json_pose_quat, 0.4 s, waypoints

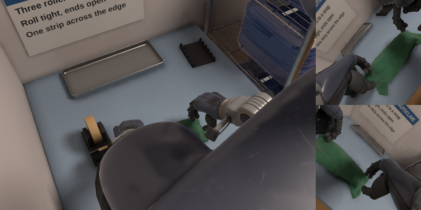R 374 -56 902, 17 3 -99, 96 20 17, 28, tips 15 25 124, 23 68 126, 6 68 125, -10 41 66, -22 39 60. L 379 140 902, 6 3 -100, -95 31 -5, 28, tips 15 -25 125, 23 -68 125, 7 -68 125, -10 -40 66, -22 -39 59. Base. Camera -54 265 1643, 57 -25 -78, -44 -90 -3
{"right": {"position": [0.374, -0.056, 0.902], "rotation": [0.054, 0.628, 0.774, 0.066], "gripper": 0.028, "thumb": [0.015, 0.025, 0.124], "index": [0.023, 0.068, 0.126], "middle": [0.006, 0.068, 0.125], "ring": [-0.010, 0.041, 0.066], "little": [-0.022, 0.039, 0.060]}, "left": {"position": [0.379, 0.140, 0.902], "rotation": [0.033, -0.588, 0.808, -0.006], "gripper": 0.028, "thumb": [0.015, -0.025, 0.125], "index": [0.023, -0.068, 0.125], "middle": [0.007, -0.068, 0.125], "ring": [-0.010, -0.040, 0.066], "little": [-0.022, -0.039, 0.059]}, "base": [0.000, 0.000, 0.000]}

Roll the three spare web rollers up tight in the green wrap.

{"right": {"position": [0.382, -0.060, 0.877], "rotation": [0.015, 0.617, 0.787, 0.020], "thumb": [0.015, 0.026, 0.125], "index": [0.023, 0.068, 0.125], "little": [-0.021, 0.039, 0.059]}, "left": {"position": [0.392, 0.140, 0.877], "rotation": [0.047, -0.583, 0.811, 0.005], "thumb": [0.015, -0.025, 0.124], "index": [0.024, -0.068, 0.125], "ring": [-0.010, -0.041, 0.066], "little": [-0.021, -0.039, 0.059]}}
